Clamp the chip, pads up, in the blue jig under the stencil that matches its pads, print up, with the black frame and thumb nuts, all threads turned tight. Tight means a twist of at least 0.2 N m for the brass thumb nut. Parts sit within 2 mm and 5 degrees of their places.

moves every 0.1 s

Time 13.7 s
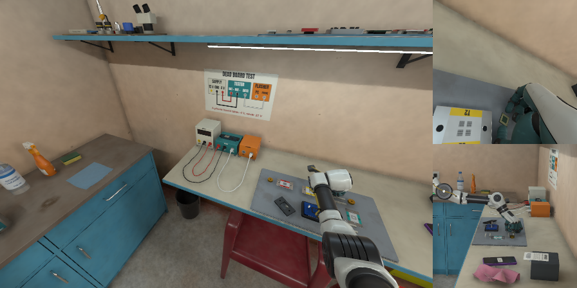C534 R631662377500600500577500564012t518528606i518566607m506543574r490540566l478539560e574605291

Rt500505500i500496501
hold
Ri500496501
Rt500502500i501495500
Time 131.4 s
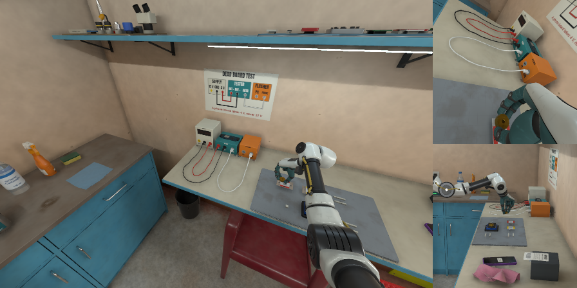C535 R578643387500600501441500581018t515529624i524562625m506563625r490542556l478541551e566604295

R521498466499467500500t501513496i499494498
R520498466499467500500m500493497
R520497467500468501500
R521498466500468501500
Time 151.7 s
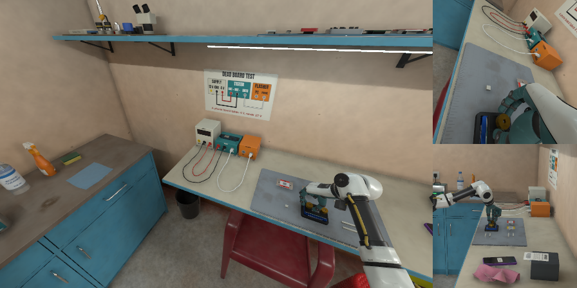C534 R597650356501600500431501573027t515526624i524568626m506568625r490541565l478539559e590616265

R500497499500450501500
R499497499500454501500r500499501
R498497499499462501500
R498497499499467500500
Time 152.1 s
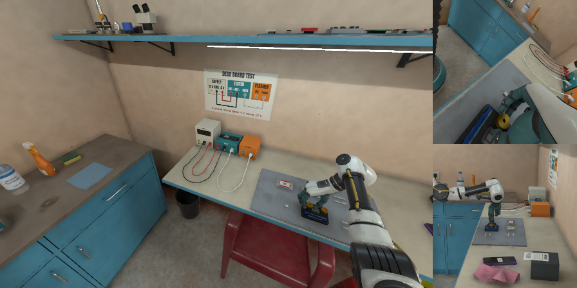C535 R598650356500600500402500519027t515526624i524568626m506568625r490540566l479539559e585604283

R498497499500473500500
R498497498500486500500
hold
hold
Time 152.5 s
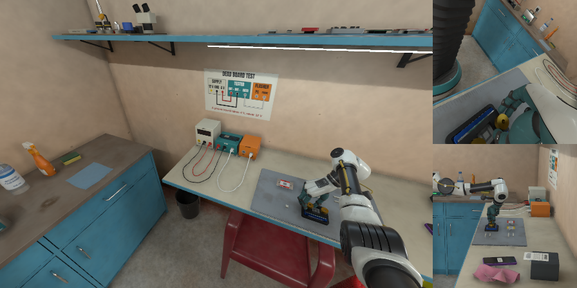C535 R598650356500600500400500500027t515526624i524568626m506568625r490540566l479539559e582596292

hold
hold
Rt500504500i500494500m500495500
Rt500505500
R498497499500501500500m500495500
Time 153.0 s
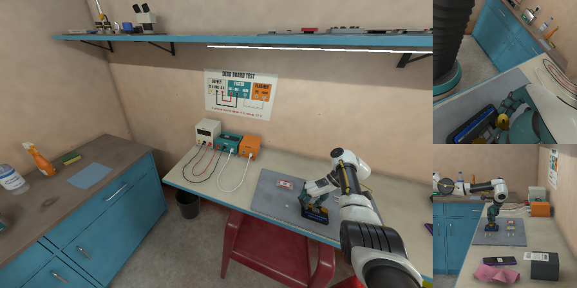C535 R598650356500600500400500500021t516528624i524564626m506565626r490540566l479539559e582596292

R498497499500504500500t500502499i499498499m500499499
R499498498500515500500t500508497i499496498m500497498r500500498l500500499
R499498498500526500500t501513496i499494498m500496498r500500497l501500497
R499498498500532500500t501514496m500495498r500500497
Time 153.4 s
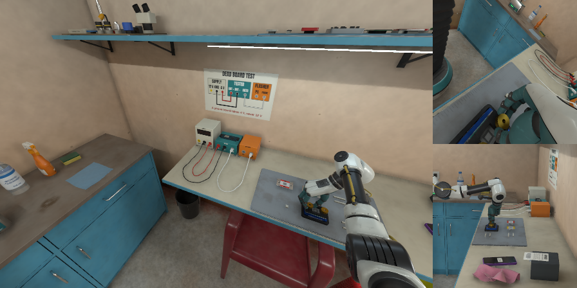C535 R598650356500600499401500515019t515529624i524563625m506564625r490540565l478539559e585603285

R499498498500539500500t502513497i499493498m500494498r500500497l501501497
R498498499500547500500r500500497l501501497
R498498499501551500500t503513497r500500497
R498498499501551500500r500500497l500500498
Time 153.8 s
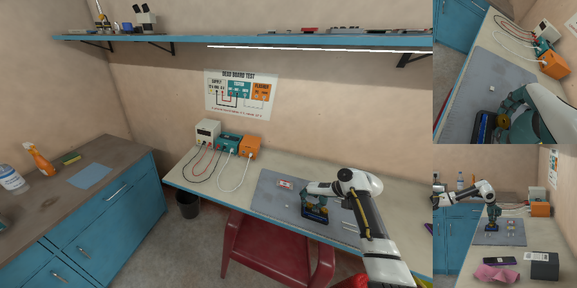C535 R597650356500600499428501569018t514529624i524562625m507564625r490540561l479540555e590615266

R498498499500551499500
R498498500500551499500r500501497l500500498
R499498500501552499500
R499498500501554499500
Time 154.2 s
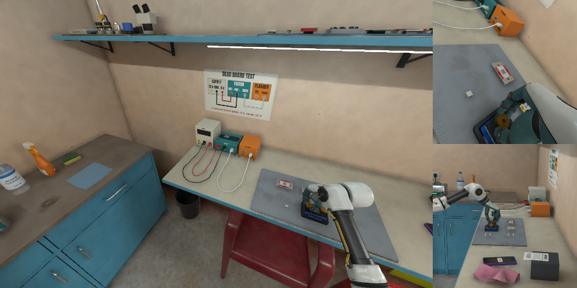C534 R597650356500600500503501600018t515530624i524562625m507564625r491541558l479540552e581625258

R499498500500556499500t503513496r499501499l500501499
R499498500499555499500
R499498500499556499500
R499498500499556499500r500501499l500501499
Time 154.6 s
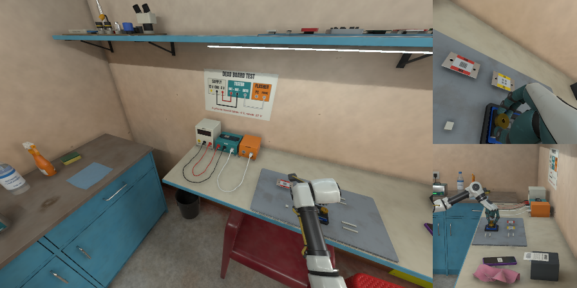C535 R598650356499600500575501567018t515530624i524563625m507564625r490541557l479541551e562629266

R499497499499556499500
R499497499499555499500
R499498500499554499500
R499497499499555499500
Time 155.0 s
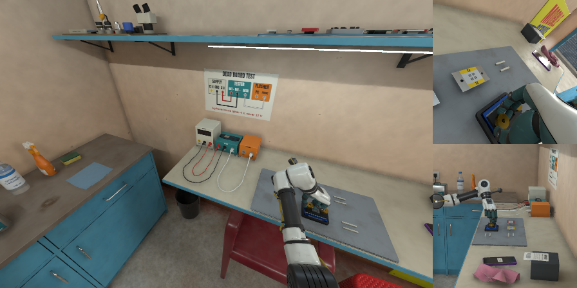C535 R598650356499600500600501501018t516530624i524563625m507563625r490542556l478542551e553621283

R499497499499552499500
R499497499499547499500
R499497499500543500500
R499497498500531500500
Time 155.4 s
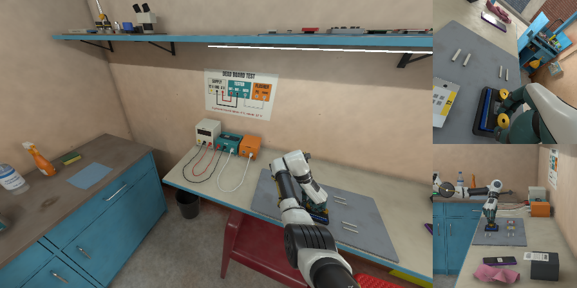C535 R598650356500600500570500428018t516530624i524563625m507563625r490542556l478542551e554603298

hold
R499497498500503500500
hold
Rt502512497r500501500
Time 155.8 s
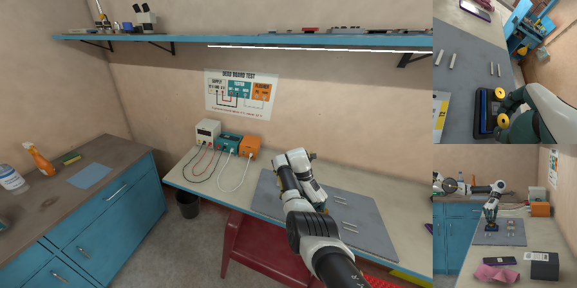C535 R598650356500600500560500420018t516530624i524563625m507563625r490542556l478542551e555599301

R499497499500498500500t501506499i499497499m500497499
R499497498500495500500t499500500i500501500m500501500r500499500
R499497499500484500500t500498500i500503500m500503500r500499500
R499498499500469500500t500497500i500504500m500504500
